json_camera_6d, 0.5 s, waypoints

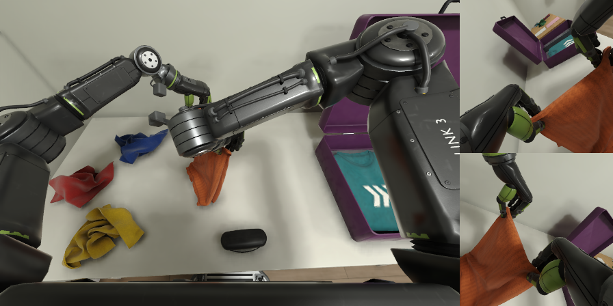R -19 -19 495, 5 51 86, 41 -79 45, 3, tips 18 29 123, 21 48 125, 3 45 124, -12 47 121, -28 49 109. L -91 -138 598, 10 59 80, -95 31 -10, 4, tips 14 -28 124, 21 -47 124, 5 -46 125, -13 -47 122, -28 -49 110. Base. Head 0 52. Camera 674, 0 -61 -79
{"right": {"position": [-0.019, -0.019, 0.495], "rotation": [-0.910, -0.329, 0.252, 0.411, -0.794, 0.448], "gripper": 0.003, "thumb": [0.018, 0.029, 0.123], "index": [0.021, 0.048, 0.125], "middle": [0.003, 0.045, 0.124], "ring": [-0.012, 0.047, 0.121], "little": [-0.028, 0.049, 0.109]}, "left": {"position": [-0.091, -0.138, 0.598], "rotation": [0.305, 0.747, -0.590, -0.947, 0.306, -0.102], "gripper": 0.004, "thumb": [0.014, -0.028, 0.124], "index": [0.021, -0.047, 0.124], "middle": [0.005, -0.046, 0.125], "ring": [-0.013, -0.047, 0.122], "little": [-0.028, -0.049, 0.110]}, "base": [0.000, 0.000, 0.000], "head": [0.001, 0.906]}

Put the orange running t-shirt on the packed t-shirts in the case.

{"right": {"position": [-0.004, -0.057, 0.475], "rotation": [-0.982, -0.154, 0.111, 0.186, -0.899, 0.396], "gripper": 0.000, "thumb": [0.020, 0.065, 0.107], "index": [0.018, 0.027, 0.114], "middle": [0.005, 0.037, 0.119], "ring": [-0.012, 0.047, 0.121], "little": [-0.028, 0.050, 0.109]}, "left": {"position": [-0.111, -0.158, 0.567], "rotation": [0.477, 0.694, -0.540, -0.858, 0.501, -0.115], "gripper": 0.000, "thumb": [0.020, -0.065, 0.107], "index": [0.019, -0.027, 0.114], "middle": [0.005, -0.036, 0.119], "ring": [-0.012, -0.047, 0.122], "little": [-0.028, -0.049, 0.110]}, "base": [0.000, 0.000, 0.000], "head": [-0.001, 0.907]}
